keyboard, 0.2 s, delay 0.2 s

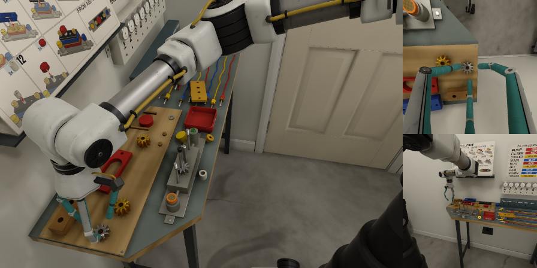R -254 599 300, -6 100 -8, -69 -10 -72, 47, tips 0 -30 199, 26 15 199, -26 15 199. Base. Camera 663, -2 72 69, 100 3 0

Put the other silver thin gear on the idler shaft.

> a1 f2 x1
